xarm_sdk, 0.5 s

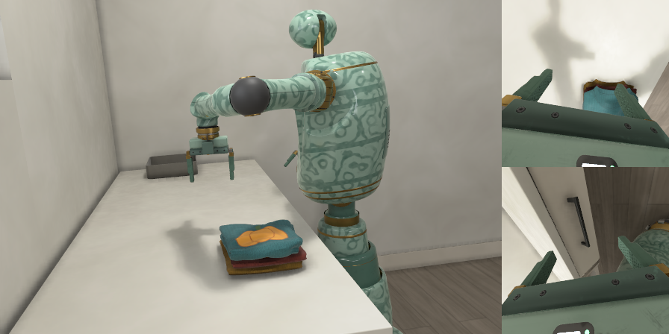R 236 -486 798, 60 44 -67, -63 -26 -73, 110. L 369 317 981, 0 0 -100, -97 -23 0, 110. Base. Camera -66 1510 1282, 25 -94 -22, -97 -24 -6
right.set_servo_cartesian([236.4, -486.2, 797.5, -132.6, 7.1, -60.4])
right.set_gripper_position(848)
left.set_servo_cartesian([368.5, 317.0, 980.7, 179.8, 0.1, -76.7])
left.set_gripper_position(850)
base.move(0.0, 0.0, 0.0)

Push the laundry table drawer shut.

finish()
